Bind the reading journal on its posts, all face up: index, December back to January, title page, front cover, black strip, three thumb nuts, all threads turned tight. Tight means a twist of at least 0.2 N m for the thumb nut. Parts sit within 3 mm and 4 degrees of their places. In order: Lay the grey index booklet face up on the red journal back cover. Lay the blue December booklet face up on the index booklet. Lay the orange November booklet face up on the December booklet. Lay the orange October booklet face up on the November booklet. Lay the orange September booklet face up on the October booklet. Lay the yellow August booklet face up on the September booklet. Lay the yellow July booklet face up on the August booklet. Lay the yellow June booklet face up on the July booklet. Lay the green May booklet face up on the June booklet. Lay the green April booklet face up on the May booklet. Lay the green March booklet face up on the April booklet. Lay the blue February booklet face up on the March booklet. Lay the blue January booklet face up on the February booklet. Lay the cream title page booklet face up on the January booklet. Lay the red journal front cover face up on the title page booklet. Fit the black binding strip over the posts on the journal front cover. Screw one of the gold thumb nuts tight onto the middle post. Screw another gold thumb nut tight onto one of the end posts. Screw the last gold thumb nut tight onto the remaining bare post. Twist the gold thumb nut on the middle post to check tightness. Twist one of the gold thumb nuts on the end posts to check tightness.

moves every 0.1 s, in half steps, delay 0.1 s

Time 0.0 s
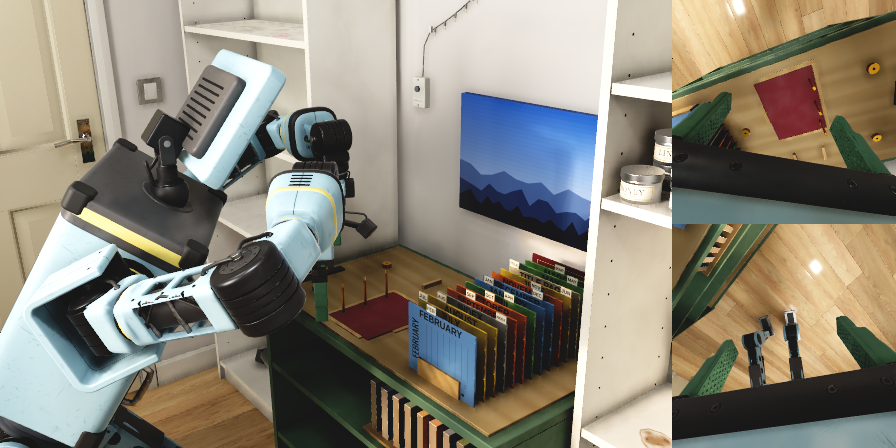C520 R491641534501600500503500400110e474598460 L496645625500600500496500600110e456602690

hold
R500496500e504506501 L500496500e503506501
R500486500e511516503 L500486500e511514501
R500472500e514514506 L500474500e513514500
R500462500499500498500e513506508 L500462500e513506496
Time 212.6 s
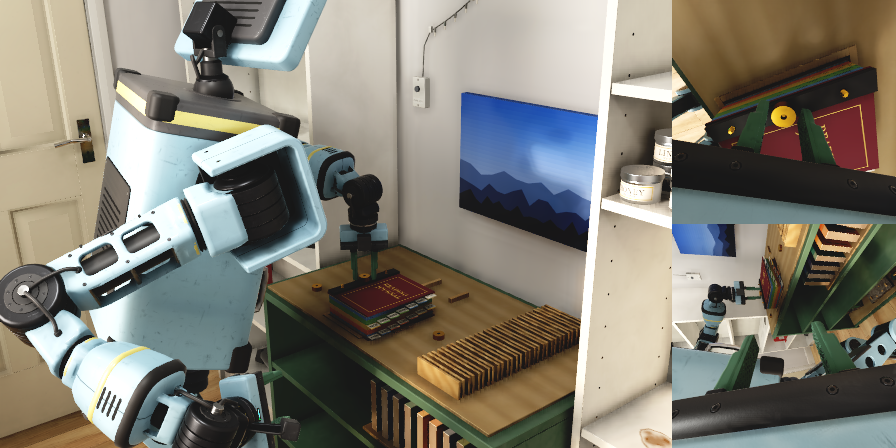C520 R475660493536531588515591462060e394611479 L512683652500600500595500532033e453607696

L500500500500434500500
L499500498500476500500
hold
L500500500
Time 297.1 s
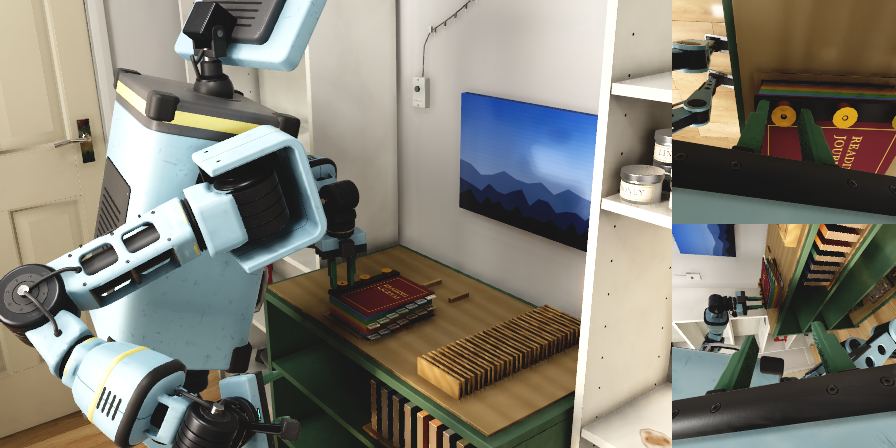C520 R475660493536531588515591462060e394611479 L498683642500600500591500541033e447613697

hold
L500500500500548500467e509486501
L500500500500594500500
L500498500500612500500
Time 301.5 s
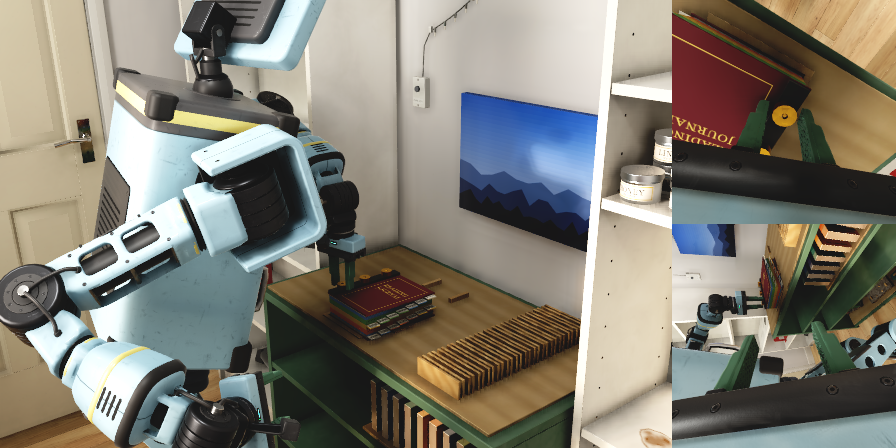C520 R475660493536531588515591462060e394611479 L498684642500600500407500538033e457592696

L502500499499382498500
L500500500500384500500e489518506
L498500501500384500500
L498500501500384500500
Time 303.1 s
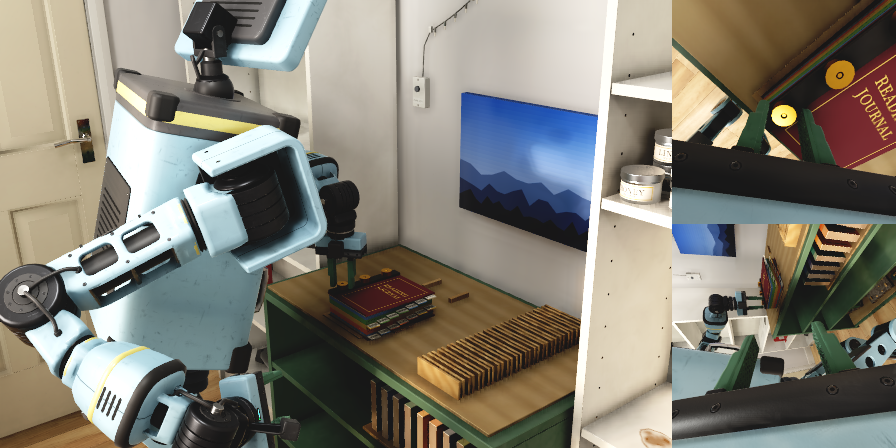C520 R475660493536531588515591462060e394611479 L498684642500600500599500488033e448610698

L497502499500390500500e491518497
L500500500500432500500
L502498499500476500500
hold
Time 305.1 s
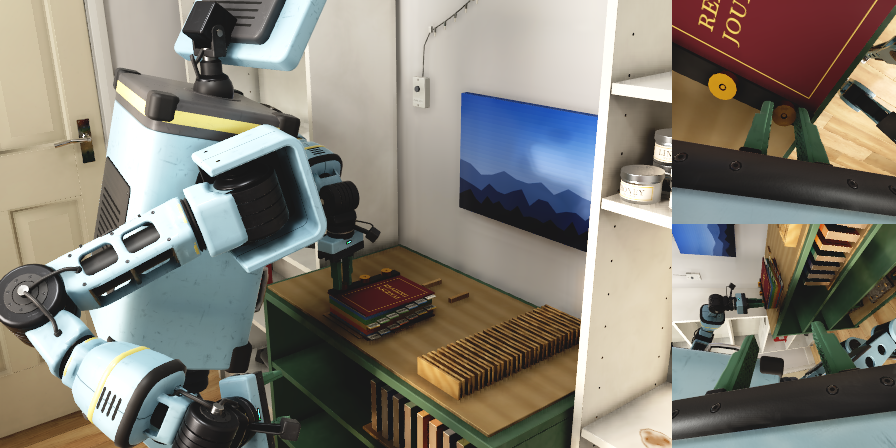C520 R475660493536531588515591462060e394611479 L498684642500600500414500449025e454598697

L502498499500614500500
L502498499500614500500
L502498499500614500500e511478496
L502498499500614500500
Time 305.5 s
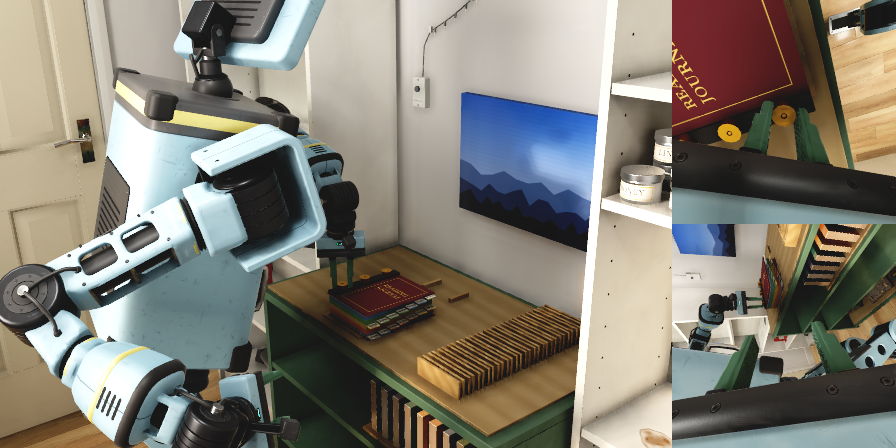C520 R475660493536531588515591462060e394611479 L498684642500600500405500531025e457594696

L502498499500612500500
L502498499500614500500e513478494
L502498499500614500500
L502498499500612500500
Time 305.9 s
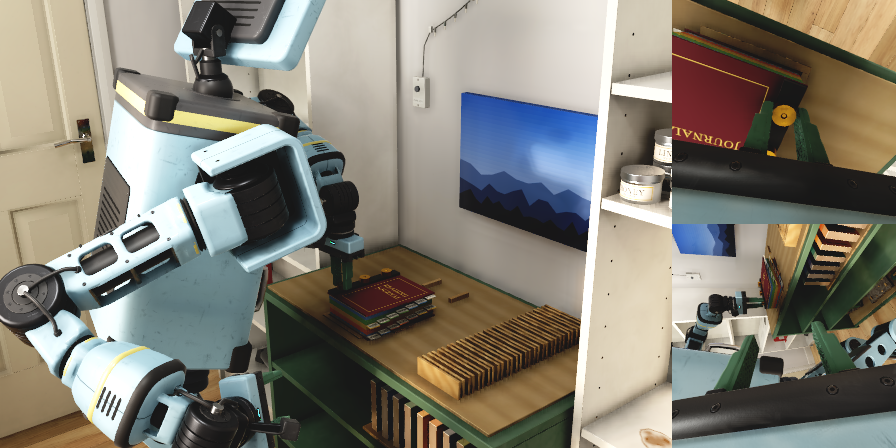C520 R475660493536531588515591462060e394611479 L498684642500600500452500588025e459590695

L502498499500612500500e512478492
L502498499500614500500
L502498499500614500500
L502498499500616500500e514478491
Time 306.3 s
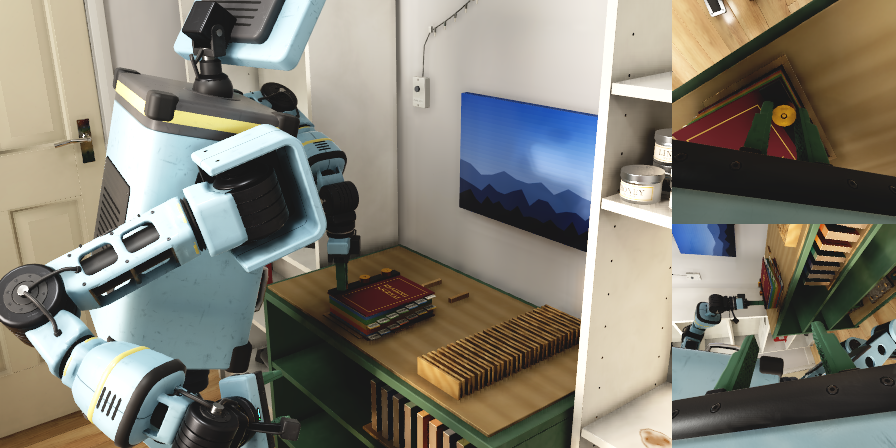C520 R475660493536531588515591462060e394611479 L498684642500600500544500590025e461586694

L502498499500606500500
L502498499500566500500
L502498499500524500500
hold
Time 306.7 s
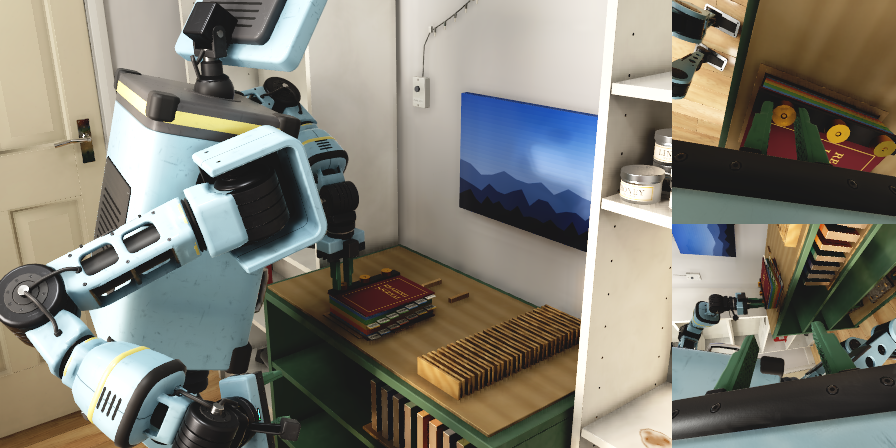C520 R475660493536531588515591462060e394611479 L498684642500600500576500565025e463583693

hold
L502498499500472500510
L502500499500442500508
L500502500500414500500
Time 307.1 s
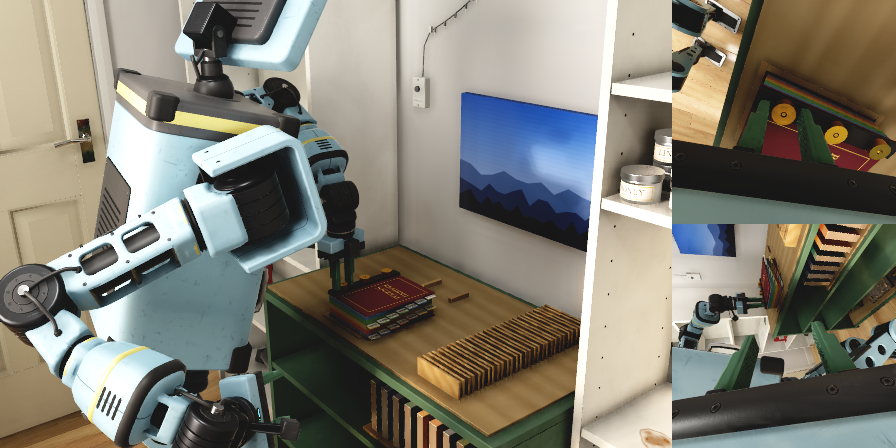C520 R475660493536531588515591462060e394611479 L499684642500600500561500579033e462584693

L498502501500392500500e490514507
L498500501500384500500
L500500500500384500500
L498502501500382500500
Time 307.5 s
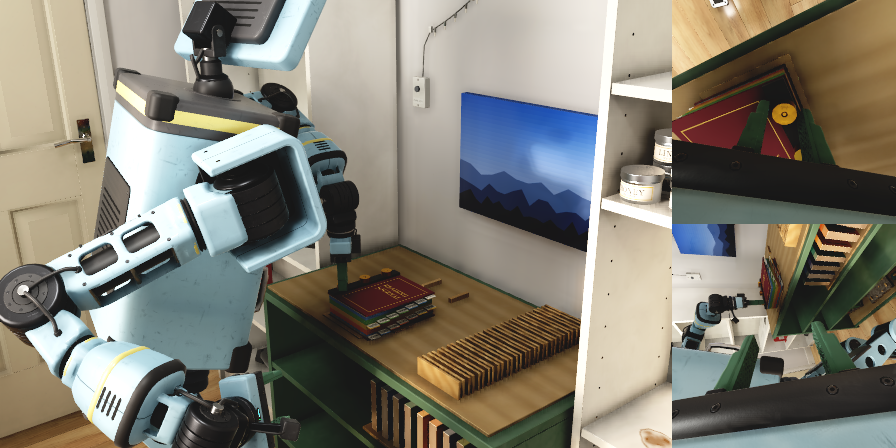C520 R475660493536531588515591462060e394611479 L498684642500600500482500598033e460588695

L500500500500384500500e489518506
L500500500500384500500
L500500500500384500500
L498502501500384500500e489518506
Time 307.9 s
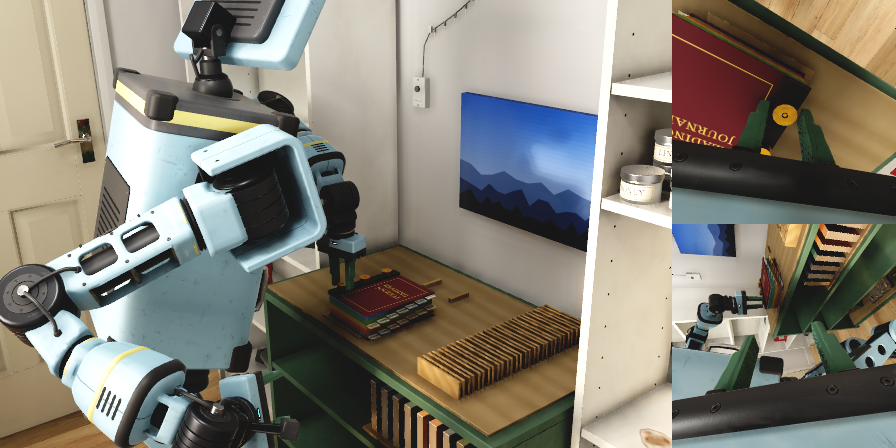C520 R475660493536531588515591462060e394611479 L498684642500600500413500549033e457593696

L500500500499382498500
L500500500499384498500
L500500500500382500500e491518505
L500500500500384500500
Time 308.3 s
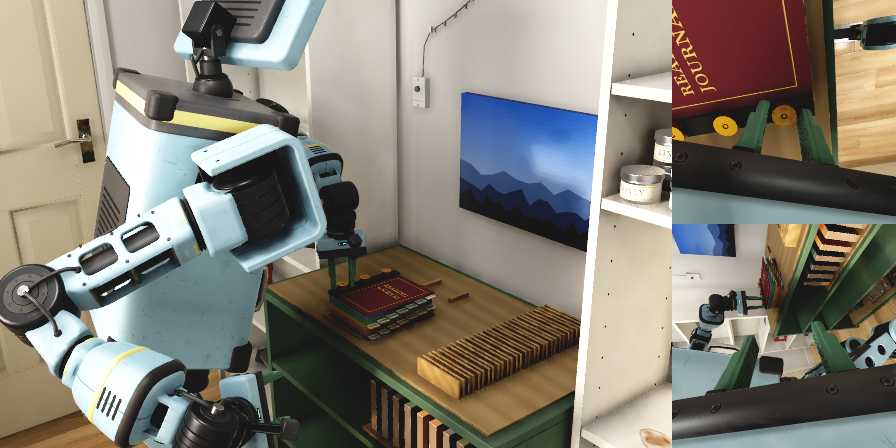C520 R475660493536531588515591462060e394611479 L498684642500600500407500463033e455597697

L500500500500384500500
L500500500500384500500e489518504
L500500500500384500500
L500500500500382500500
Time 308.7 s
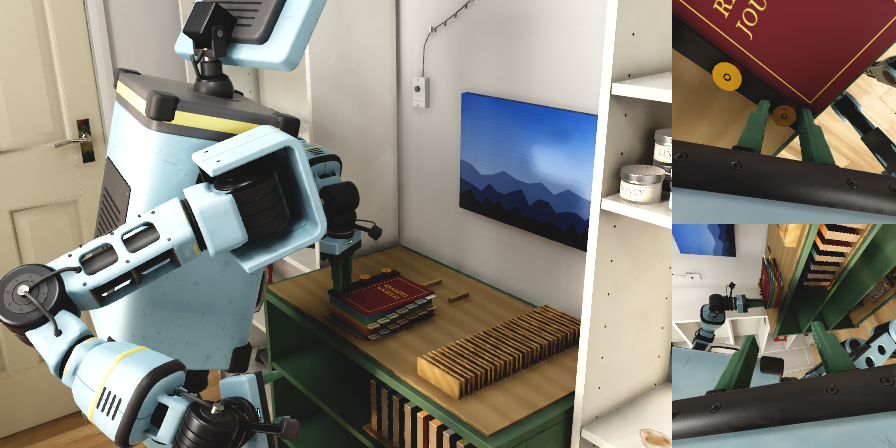C520 R475660493536531588515591462060e394611479 L498684642500600500469500405033e453601697

L500500500500382500500e490518501
L500500500500384500500
L500500500500384500500
L500502500500384500500e491520499
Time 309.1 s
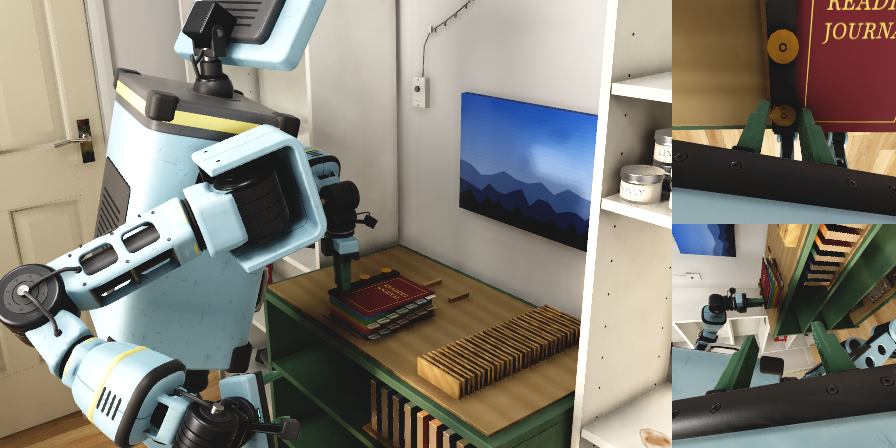C520 R475660493536531588515591462060e394611479 L498684642500600500553500415033e450606698

L500500500500382500500
L500500500500384500500
L498500501500382500500e491520499
L500500500501382502500
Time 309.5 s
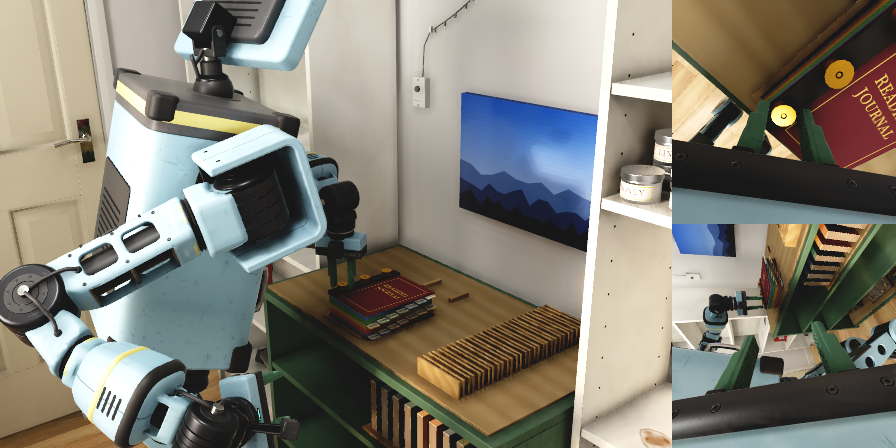C520 R475660493536531588515591462060e394611479 L498684642500600500600500499033e448610697

L500500500500392500500
L500500500500432500500
L500500500500476500500
hold
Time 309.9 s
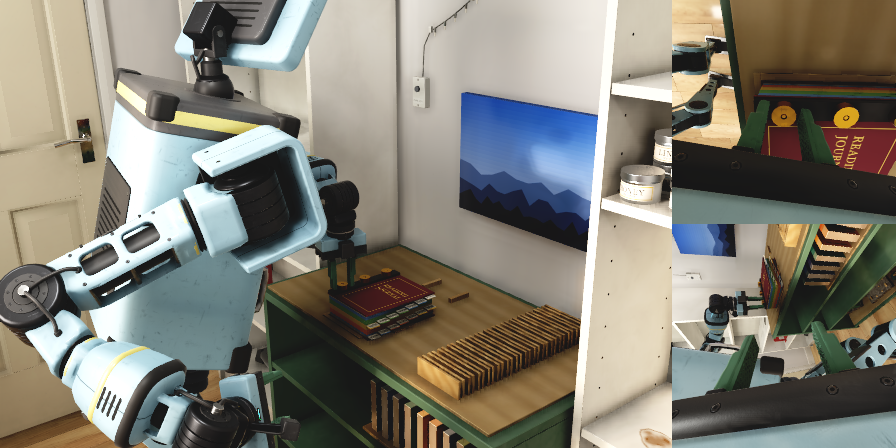C520 R475660493536531588515591462060e394611479 L498684642500600500592500539033e446614697

hold
L500500500500548500467e507486502
L500500500500594500500
L500500500500612500500
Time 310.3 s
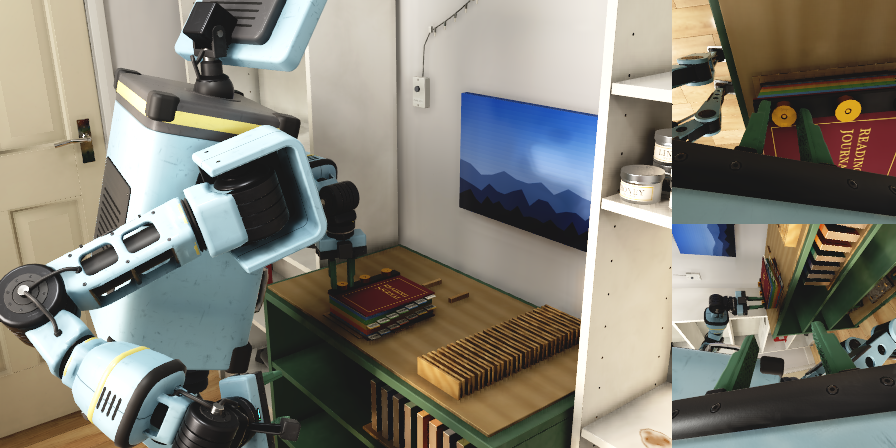C520 R475660493536531588515591462060e394611479 L498684642500600500600500506024e448611697

L500500500500614500500e511478501
L500500500500612500500
L500500500500614500500
L500500500500614500500e513478500
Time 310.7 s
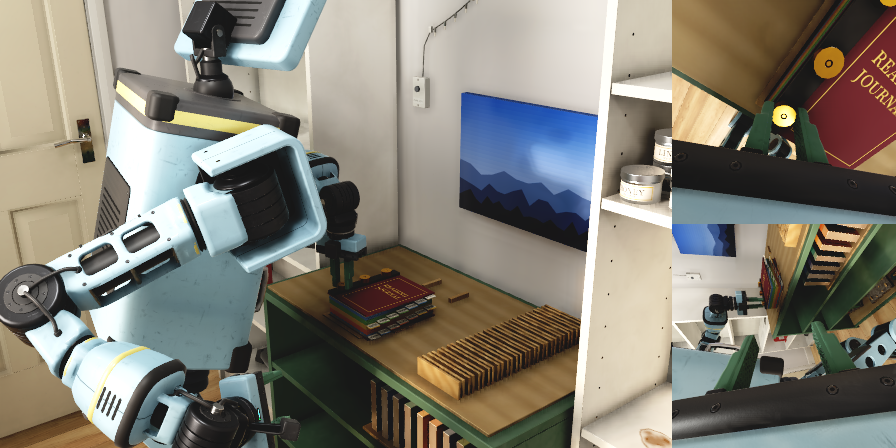C520 R475660493536531588515591462060e394611479 L498684642500600500570500429023e450607697

L500500500500614500500
L500500500500612500500
L500500500500612500500e510478499
L500500500500614500500
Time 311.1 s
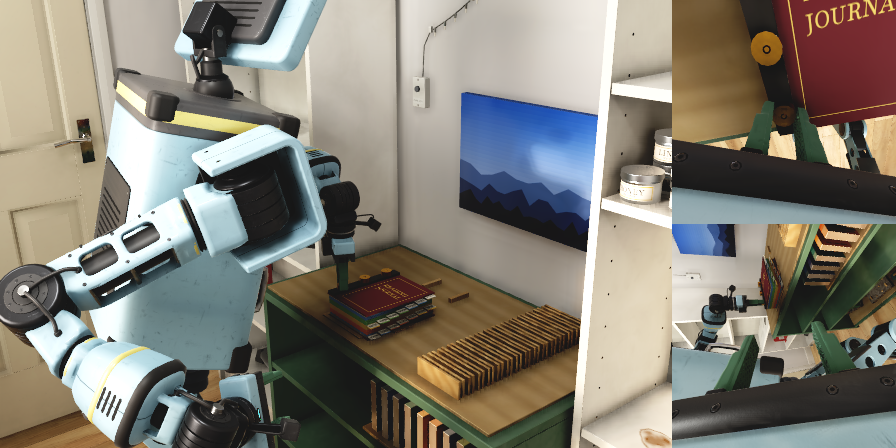C520 R475660493536531588515591462060e394611479 L498684642500600500493500400023e452603697

L500500500500614500500
L500498500500614500500e510478499
L500498500500614500500
L500498500500614500500
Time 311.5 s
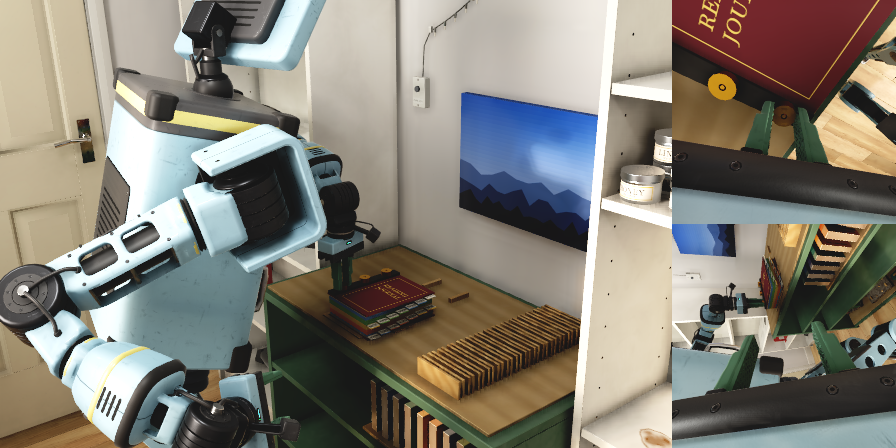C520 R475660493536531588515591462060e394611479 L498684642500600500420500440023e454598697

L500498500500614500500e512476498
L500498500500612500500
L501498502500612500500
L503498501500612500500e511478494
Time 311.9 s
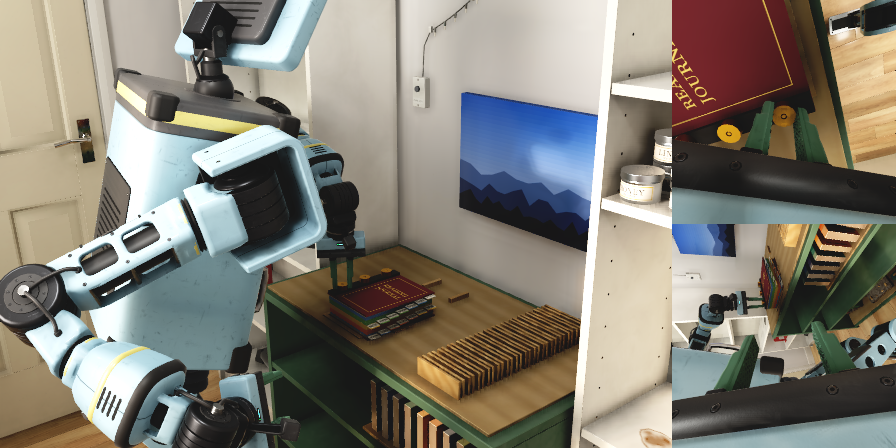C520 R475660493536531588515591462060e394611479 L498684642500600500402500520023e456594697

L503498501500614500500
L503498501500614500500
L502498499500614500500e513478494
L502498499500614500500
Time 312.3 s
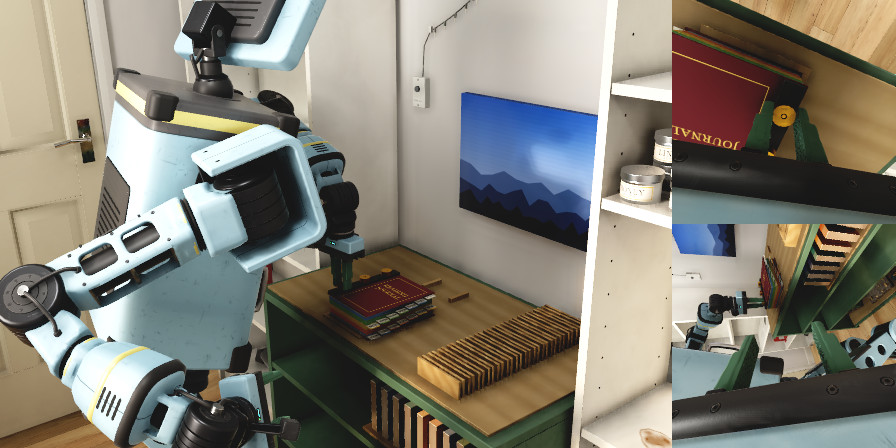C520 R475660493536531588515591462060e394611479 L498684642500600500460500592023e459590695

L502498499500612500500
L502498499499614498500e512478492
L502498499499614498500
L502498499500614500500
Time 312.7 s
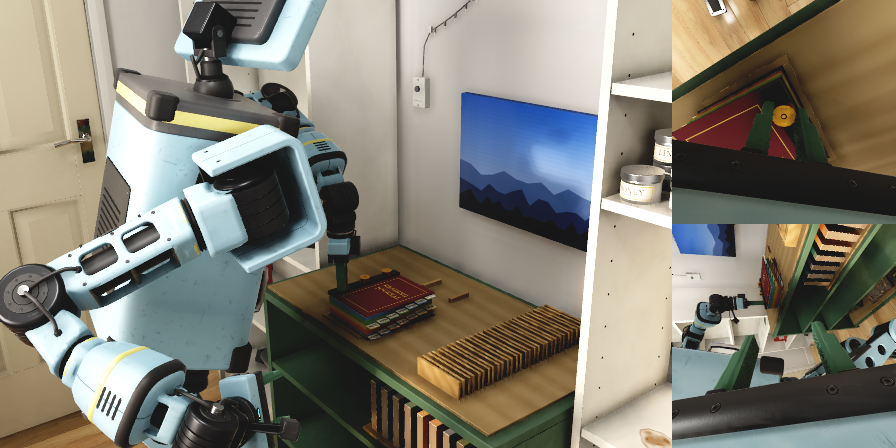C520 R475660493536531588515591462060e394611479 L498684642500600500532500595023e461585694

L502498499502606499500
L502498499500566500500e508484493
L502498499500526500500
hold
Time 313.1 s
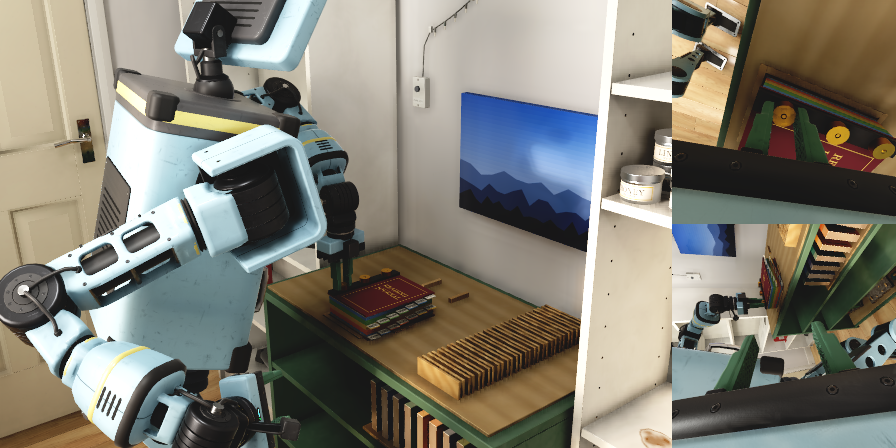C520 R475660493536531588515591462060e394611479 L498684642500600500575500566023e463583692

hold
L502498499500472500510
L502498499500440500500
L500500500500412500500
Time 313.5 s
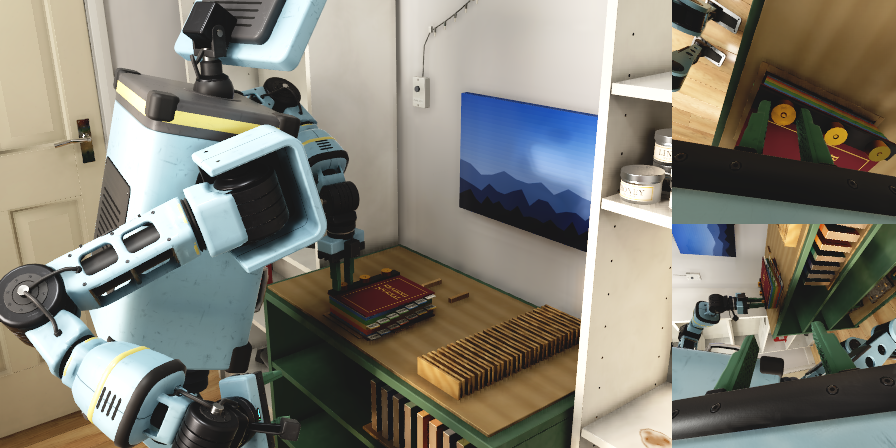C520 R475660493536531588515591462060e394611479 L499684642500600500552500585033e462584693

L498502501500394500500
L498502501500384500500e490518507
L498502501500384500500
L500500500500384500500
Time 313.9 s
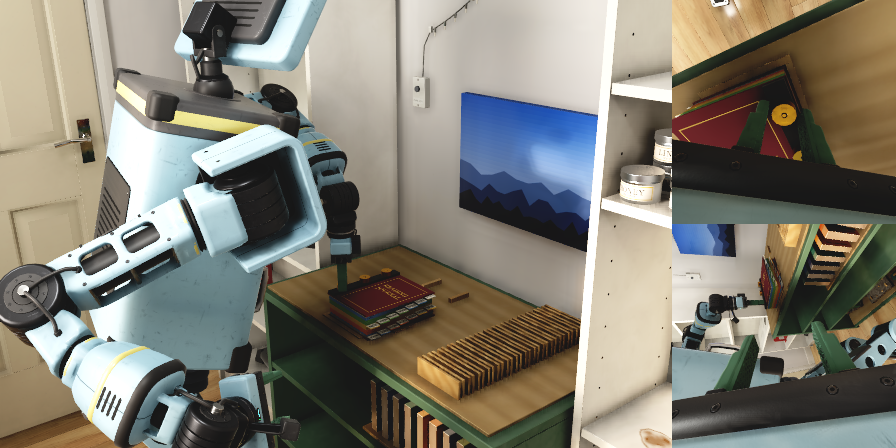C520 R475660493536531588515591462060e394611479 L498684642500600500480500598033e460588695

L500500500500384500500
L500500500500384500500e491516505
L500500500500384500500
L500500500499382498500
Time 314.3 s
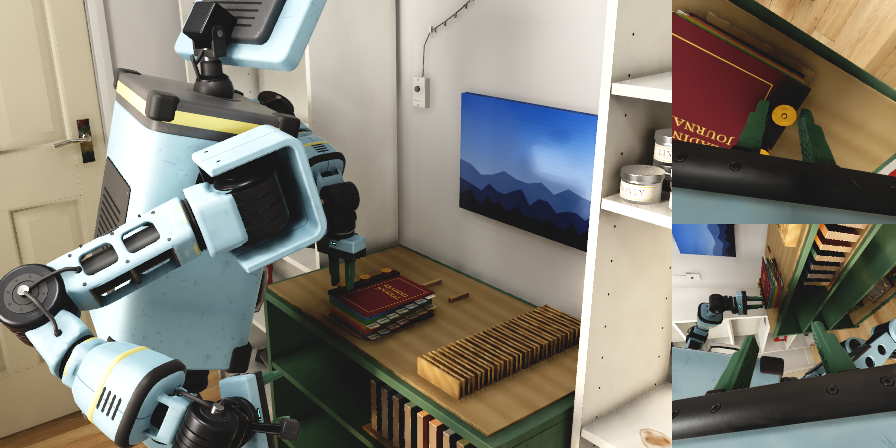C520 R475660493536531588515591462060e394611479 L498684642500600500407500537033e458592696

L498502501500384500500
L500500500500382500500e490518503
L500500500500382500500
L500500500500384500500
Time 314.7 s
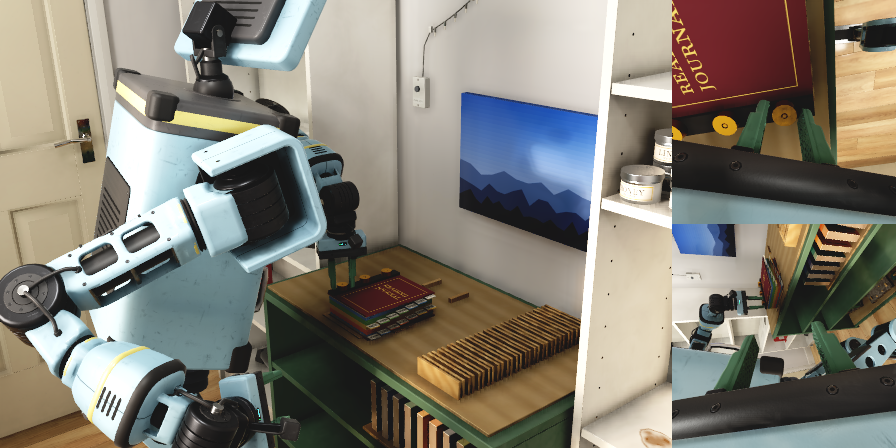C520 R475660493536531588515591462060e394611479 L498684642500600500408500462033e455597697

L500500500500384500500e490518503
L500500500500382500500
L500500500500384500500
L500500500500384500500e492518501
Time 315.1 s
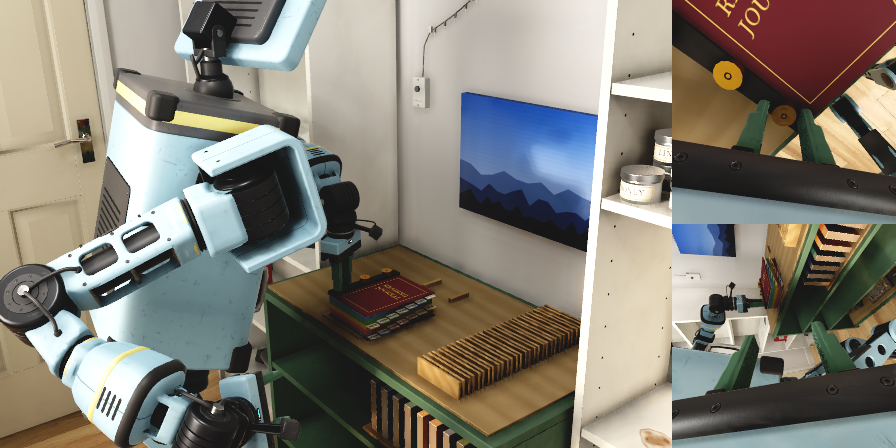C520 R475660493536531588515591462060e394611479 L498684642500600500471500404033e452602698

L500500500500384500500
L500500500500384500500
L500500500500382500500e491520499
L500500500500382500500
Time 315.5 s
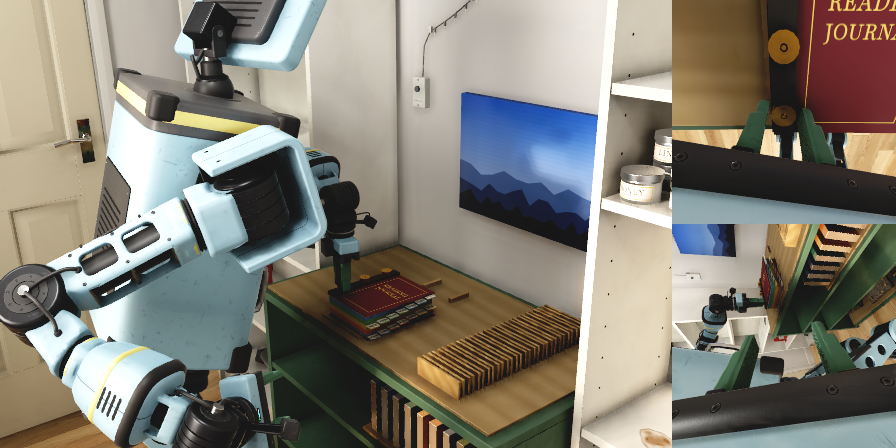C520 R475660493536531588515591462060e394611479 L499684642500600500564500423033e450606698

L500500500500384500500
L498502501501384502500e491520499
L500500500501382502500
L500500500500382500500
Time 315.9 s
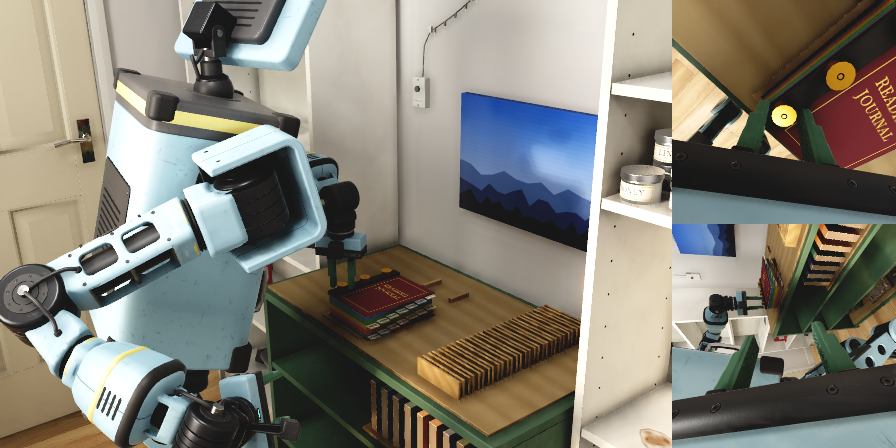C520 R475660493536531588515591462060e394611479 L498684642500600500600500500033e448611697

L500500500500392500500e491518499
L500500500500432500500
L499500498500476500500
hold
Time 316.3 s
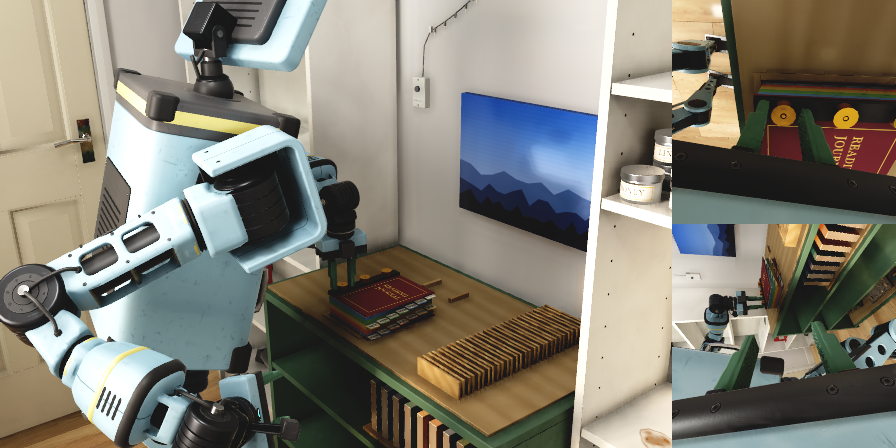C520 R475660493536531588515591462060e394611479 L498684642500600500591500541033e447613697

L500500500
L500500500500508500467
L500500500500548500500
L500500500500590500500
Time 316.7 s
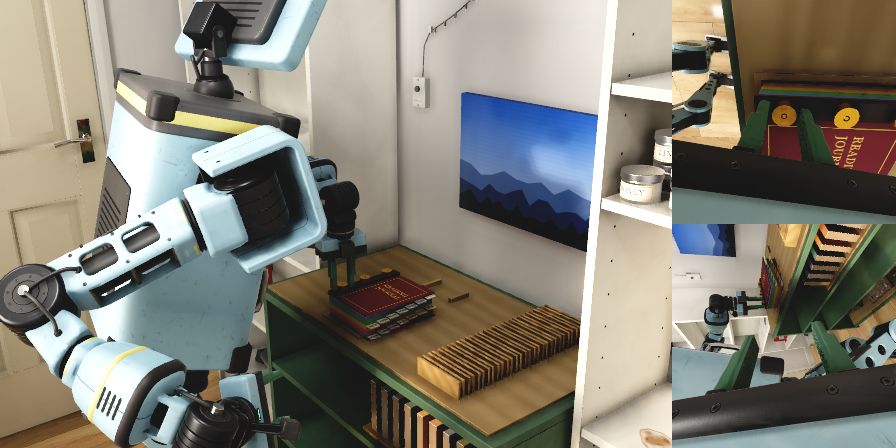C520 R475660493536531588515591462060e394611479 L498684642500600500596500527025e447613697

L500500500500610500500e513476500
L500500500500614500500
L500500500500616500500
L500500500500616500500e513478500
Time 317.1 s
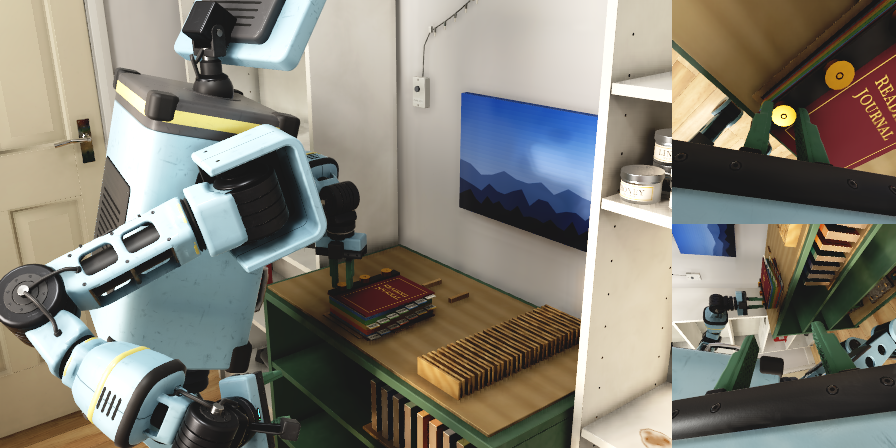C520 R475660493536531588515591462060e394611479 L498684642500600500578500437025e449608697

L500500500500614500500
L500500500500614500500
L500500500500614500500e511478501
L500500500500614500500
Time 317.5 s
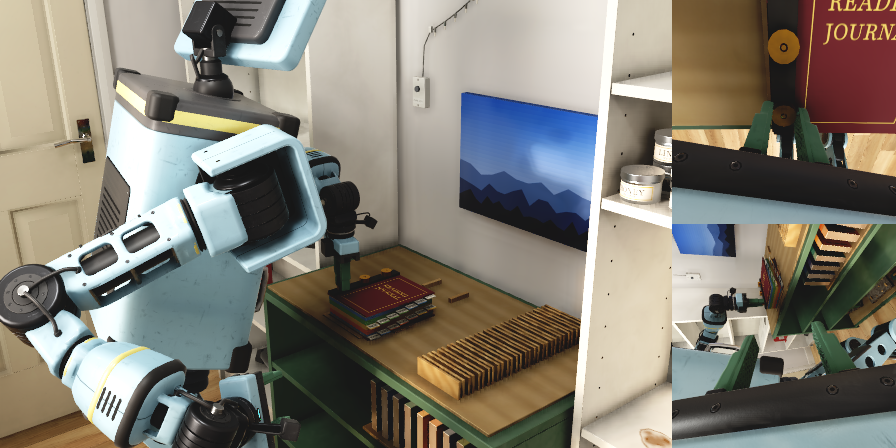C520 R475660493536531588515591462060e394611479 L498684642500600500515500401025e452604697

L500500500500614500500
L500500500500614500500e510478499
L500500500500614500500
L500500500500614500500
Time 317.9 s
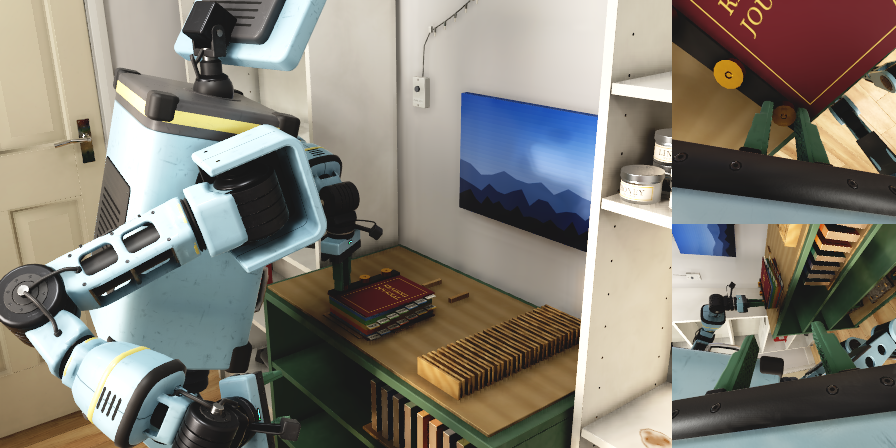C520 R475660493536531588515591462060e394611479 L498684642500600500435500424025e454599697

L500500500500614500500e510478499
L501500502500616500500
L501498502500614500500
L501498502500614500500e511478496
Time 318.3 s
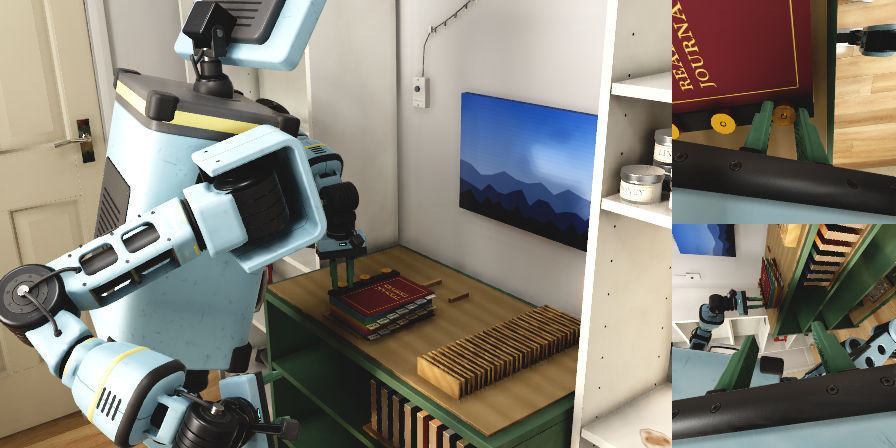C520 R475660493536531588515591462060e394611479 L498684642500600500400500499025e456595697

L503498501500614500500
L502498499500608500500
L502498499500582500500
L500500500500492500500
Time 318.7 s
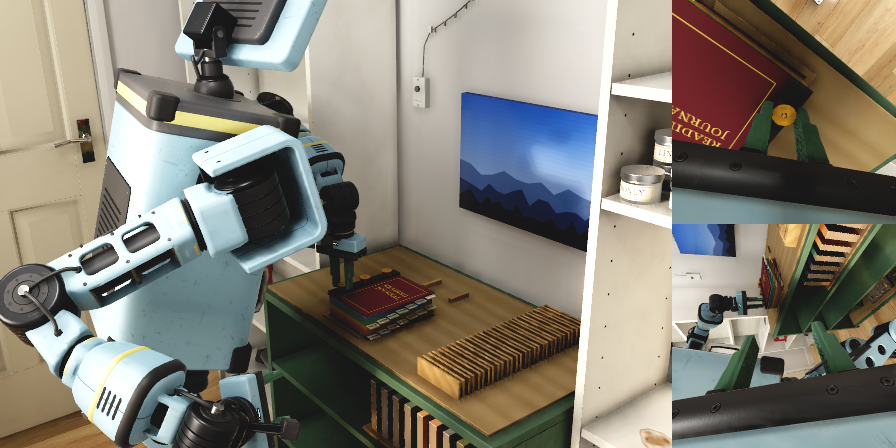C520 R475660493536531588515591462060e394611479 L498684643500600500425500566025e458592696

hold
hold
hold
hold
L500500500500534500500e506490498
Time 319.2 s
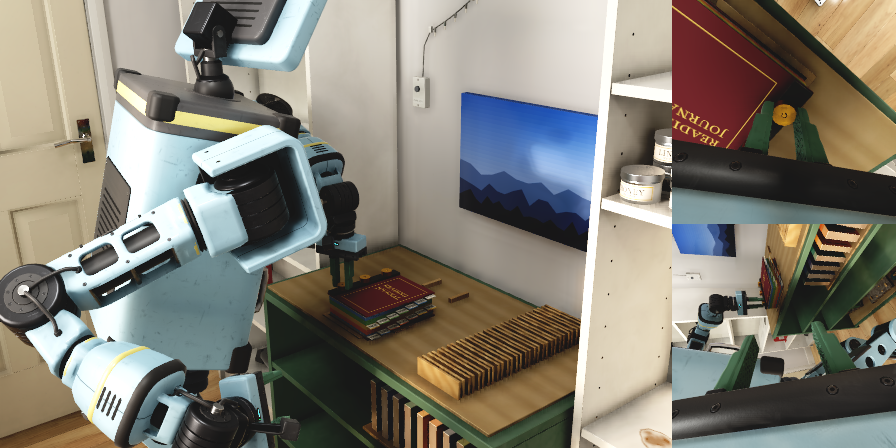C520 R475660493536531588515591462060e394611479 L498684643500600500415500553024e457593696

L500500500500568500500
L499500498500582500500
L500500500500582500500
L500500500500582500500e510482493
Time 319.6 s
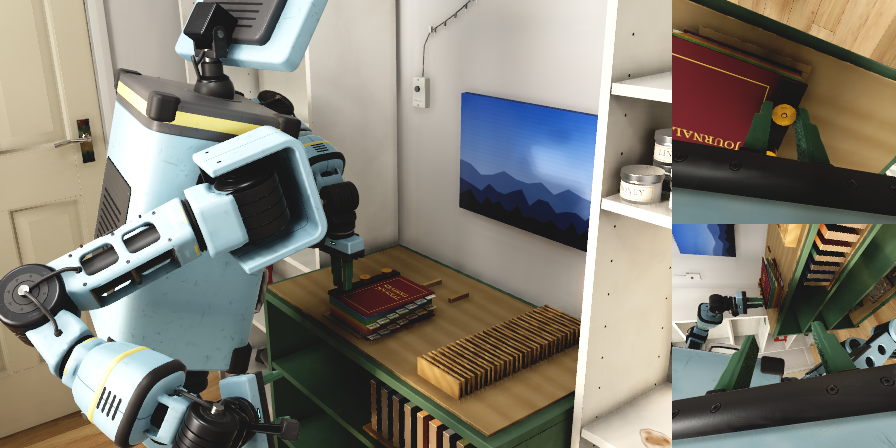C520 R475660493536531588515591462060e394611479 L498684643500600500448500585025e459590696

L500500500500576500513
L500500500500548500500
hold
hold
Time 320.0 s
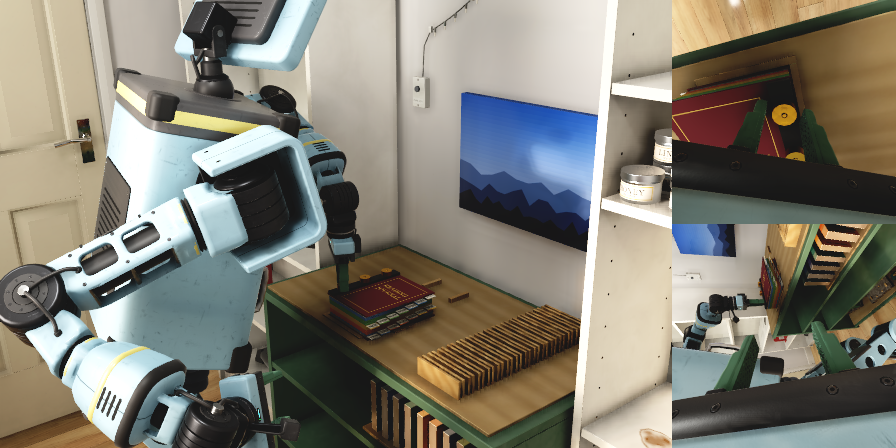C520 R475660493536531588515591462060e394611479 L498684642500600500489500599038e460588695

L500496500
L500482500
L505470503500494500500
L526476517500462500500
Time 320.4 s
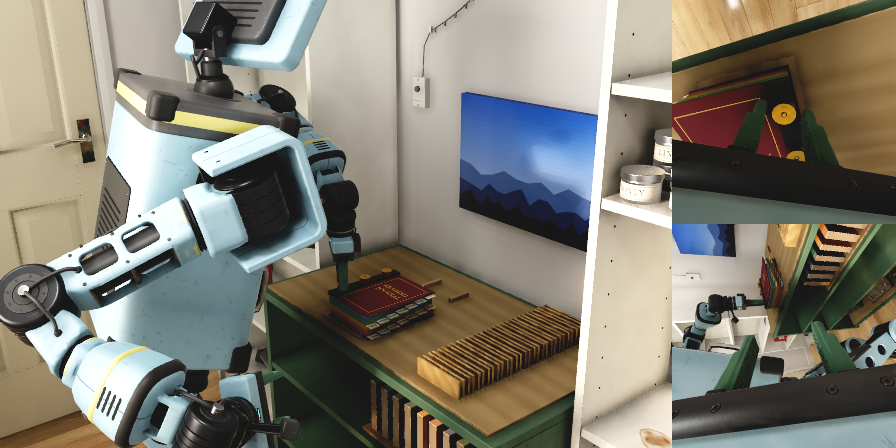C520 R475660493536531588515591462060e394611479 L498682643500600500489500599038e459586695

L550492530500430500500
L560500538500416500500e511506494
L560502536500418500500e514504491
L538514521500448500500
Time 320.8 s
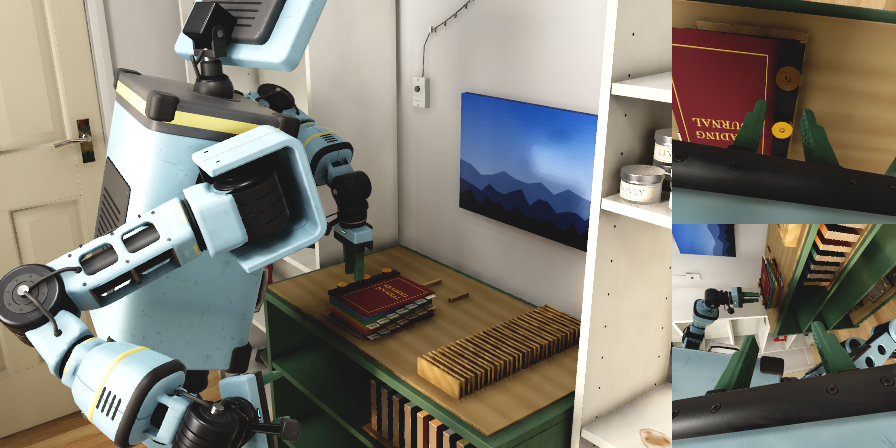C520 R475660493536531588515591462060e394611479 L510680650500600500436500577038e461587695

L511524507
L499524503
L500512500500500500462
hold
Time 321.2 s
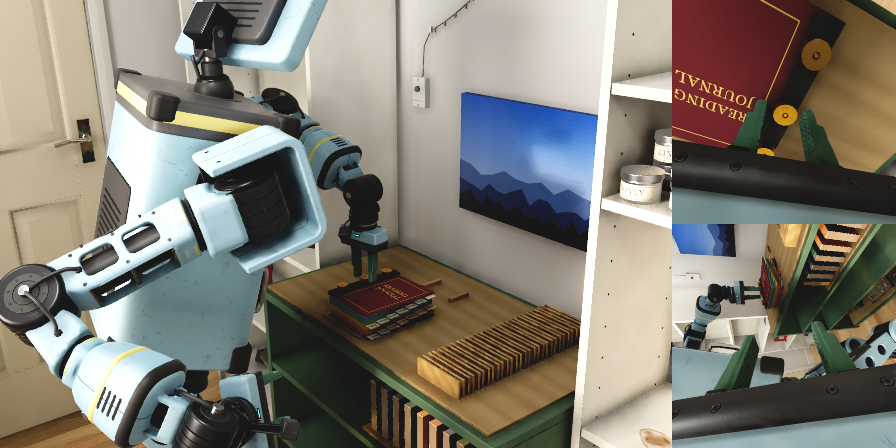C520 R475660493536531588515591462060e394611479 L512684651500600500430500571036e462590694

L500502500
L501500497499502498500
L501500497499506498500
L503500497499534498500
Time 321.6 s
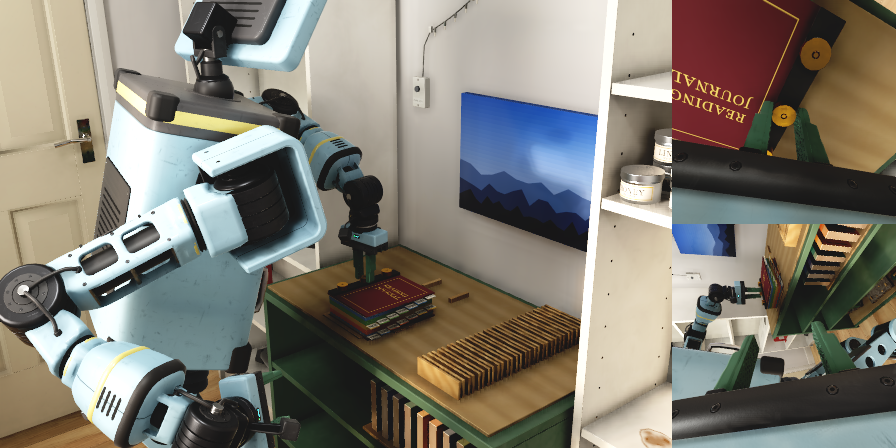C520 R475660493536531588515591462060e394611479 L512684652500600500430500571025e461590694

L503500497499566498500
L503500497499580498500
L503500497500582500500
L503500497500584500500e507490496
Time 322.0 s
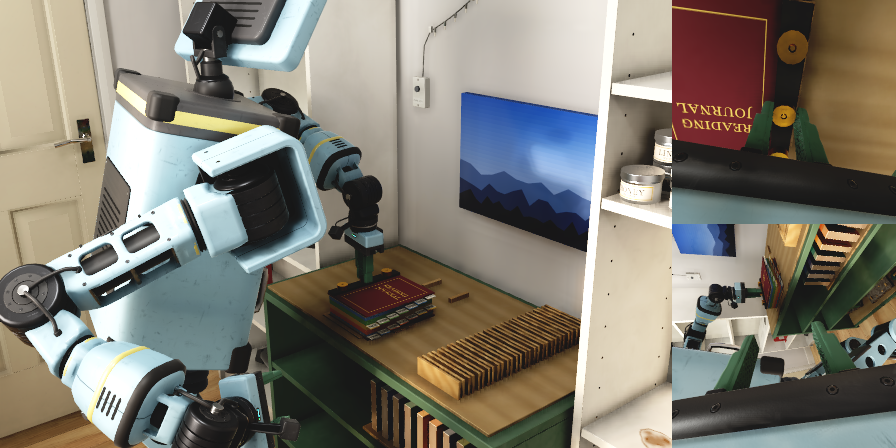C520 R475660493536531588515591462060e394611479 L512684652500600500474500597025e462589694

L501500496500580500500
L501500496498552501500
hold
hold
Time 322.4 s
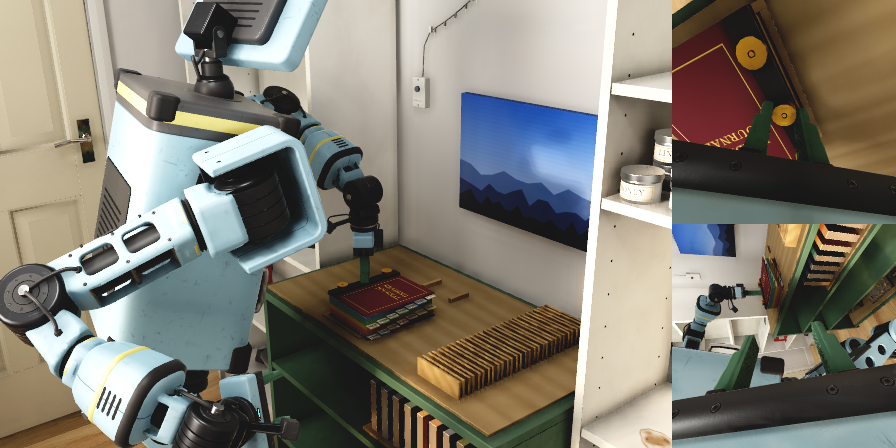C520 R475660493536531588515591462060e394611479 L512684652499600500511500599024e462588693

L501500496499502498500
hold
hold
L501500496500536500500
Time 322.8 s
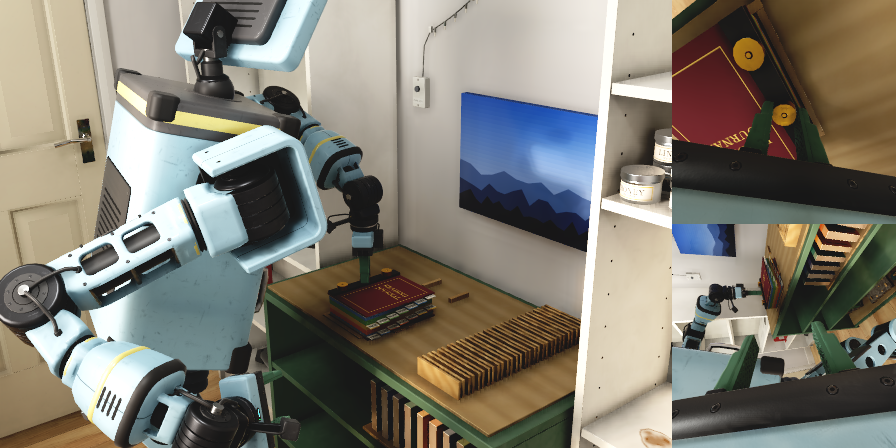C520 R475660493536531588515591462060e394611479 L512684652500600500512500599024e462588693

L501500496500564500500
L499500496498548501500
L499500496498520501500
hold
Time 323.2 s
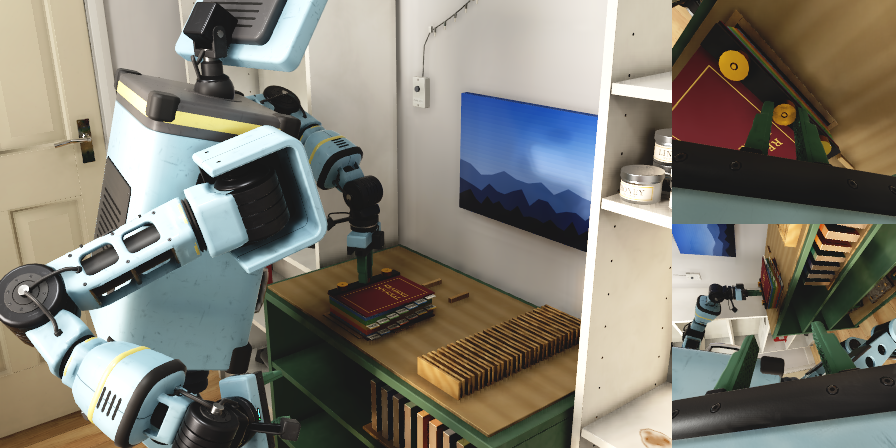C520 R475660493536531588515591462060e394611479 L512684651500600500539500592024e462588693

hold
L499500498500506500514
hold
hold
